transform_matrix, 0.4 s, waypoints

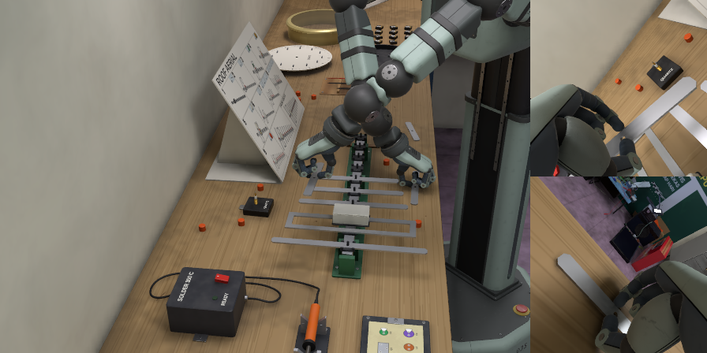R 337 116 798, 0 0 -100, -69 72 0, 5, tips 14 26 90, 15 50 91, 6 37 56, -8 35 50. L 642 122 940, -1 0 -100, -70 71 1, 6, tips 14 -26 91, 15 -50 92, 5 -38 53, -9 -36 47. Base. Camera 1346 1050 1638, -46 -73 -51, -83 56 -5
right matrix: -0.724 -0.690 -0.002 0.337 -0.690 0.724 -0.001 0.116 0.001 0.001 -1.000 0.798; gripper: 0.005; thumb: 0.014 0.026 0.090; index: 0.015 0.050 0.091; middle: 0.006 0.037 0.056; ring: -0.008 0.035 0.050
left matrix: -0.714 -0.700 -0.013 0.642 -0.700 0.714 0.002 0.122 0.008 0.011 -1.000 0.940; gripper: 0.006; thumb: 0.014 -0.026 0.091; index: 0.015 -0.050 0.092; middle: 0.005 -0.038 0.053; ring: -0.009 -0.036 0.047
base: 0.000 0.000 0.000

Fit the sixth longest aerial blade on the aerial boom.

right matrix: -0.722 -0.691 -0.001 0.337 -0.691 0.722 0.000 0.116 0.000 0.001 -1.000 0.845; gripper: 0.000; thumb: 0.015 0.032 0.089; index: 0.016 0.045 0.089; middle: 0.006 0.037 0.054; ring: -0.008 0.035 0.049
left matrix: -0.908 -0.416 -0.044 0.596 -0.417 0.909 0.017 0.101 0.033 0.034 -0.999 0.930; gripper: 0.000; thumb: 0.015 -0.032 0.088; index: 0.016 -0.045 0.089
